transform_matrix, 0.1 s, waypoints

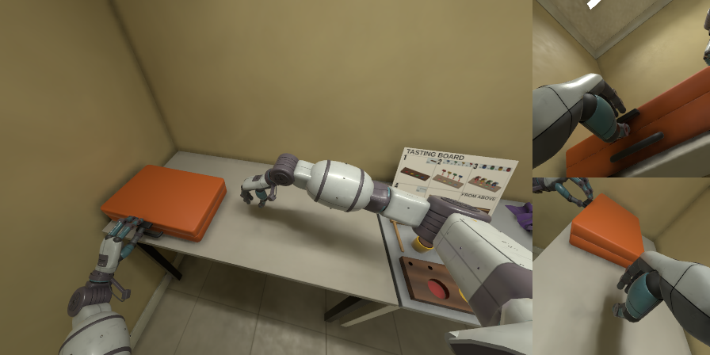R 611 1 909, 1 0 -100, 54 84 0, 34, tips 21 30 153, 30 85 155, 6 85 154. L 546 462 892, 93 -29 -22, -21 7 -98, 26, tips 21 -34 153, 30 -81 155, 6 -81 154. Base. Head -5 45. Camera 143 -7 1524, 70 -6 -71, -9 -100 0
right matrix: -0.842 0.539 0.008 0.611 0.539 0.842 0.000 0.001 -0.007 0.005 -1.000 0.909; gripper: 0.034; thumb: 0.021 0.030 0.153; index: 0.030 0.085 0.155; middle: 0.006 0.085 0.154
left matrix: -0.300 -0.209 0.931 0.546 -0.954 0.074 -0.290 0.462 -0.008 -0.975 -0.222 0.892; gripper: 0.026; thumb: 0.021 -0.034 0.153; index: 0.030 -0.081 0.155; middle: 0.006 -0.081 0.154
base: 0.000 0.000 0.000
head: -0.089 0.786

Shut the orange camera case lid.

right matrix: -0.848 0.529 0.010 0.612 0.530 0.848 0.000 0.002 -0.009 0.005 -1.000 0.909; thumb: 0.021 0.030 0.154; middle: 0.006 0.084 0.154
left matrix: -0.299 -0.217 0.929 0.540 -0.954 0.076 -0.290 0.464 -0.008 -0.973 -0.230 0.892; gripper: 0.041; thumb: 0.021 -0.026 0.153; index: 0.030 -0.089 0.155; middle: 0.006 -0.090 0.154
